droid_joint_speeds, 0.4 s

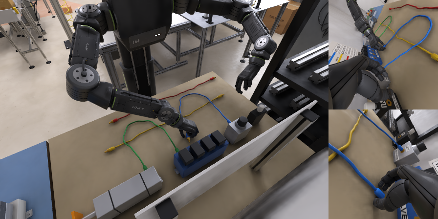R joints 77 30 -113 90 57 -23 11, 533 -36 854, 18 -4 -98, 40 92 3, 25, tips 13 20 105, 20 58 105, 5 58 105, -9 33 56, -18 33 50. L joints 65 68 -76 94 116 -51 -86, 521 280 967, 33 -4 -94, 0 100 -5, 26, tips 12 -20 104, 20 -58 105, 5 -58 105, -8 -34 55, -18 -33 50. Torso joints 783. Base. Camera 825 -309 1505, -57 30 -77, 51 86 -4

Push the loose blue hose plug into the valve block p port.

[0.00, -0.01, 0.00, -0.01, 0.01, 0.01, -0.01, 0.71, 0.000, 0.006, 0.000, 0.001, -0.006, 0.000, 0.000, -0.006, 0.000, 0.000, 0.000, 0.000, 0.000, 0.000, 0.000, 0.00, -0.01, 0.00, -0.01, 0.00, -0.01, 0.00, 0.68, 0.000, 0.000, 0.000, 0.000, 0.000, 0.000, 0.000, 0.000, 0.000, 0.000, 0.000, 0.000, 0.000, 0.000, 0.000, -0.001, 0.000, 0.000, 0.000]
